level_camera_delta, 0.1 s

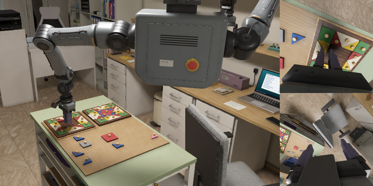R 459 335 1579, 0 100 0, 99 0 -17, 94. L -387 796 1462, -1 100 0, -71 -1 70, 18. Base. Camera 866, 1 39 92, 100 -2 0

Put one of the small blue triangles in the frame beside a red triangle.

R500500500 L534501457500500499512
